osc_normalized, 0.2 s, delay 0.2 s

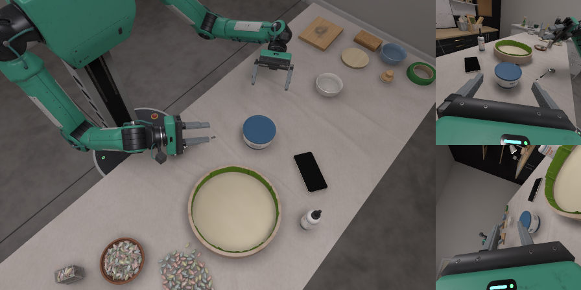R 628 -1 209, 58 80 -16, 30 -39 -87, 40. L 630 331 149, 47 -83 -31, -87 -48 -4, 110. Camera 968 -314 976, -32 35 -88, 73 68 0

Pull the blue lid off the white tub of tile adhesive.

[-0.004, 0.202, -0.162, 0.098, 0.185, -0.070, 0.53, 0.097, -0.068, -0.161, 0.026, 0.036, -0.142, -1.00]
